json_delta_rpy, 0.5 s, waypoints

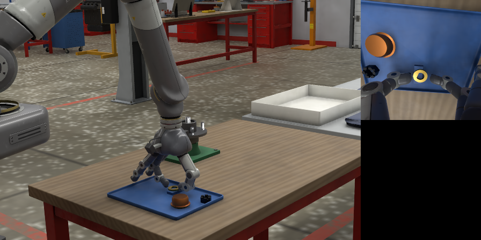R 485 -215 17, 0 0 -100, 20 98 0, 40, tips 0 -33 158, 30 125 157, 0 31 160, -30 124 157. Base. Camera -849 -1024 599, 84 49 -24, 50 -87 -4

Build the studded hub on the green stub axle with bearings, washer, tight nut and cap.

{"arm": {"grip": 0.07, "thumb": {"thumb_x": 0.0, "thumb_y": 9.2, "thumb_z": -0.3}, "index": {"index_x": 0.0, "index_y": -0.5, "index_z": 0.5}, "middle": {"middle_x": 0.0, "middle_y": -12.0, "middle_z": -0.9}, "ring": {"ring_x": 0.0, "ring_y": 0.2, "ring_z": 0.5}}}
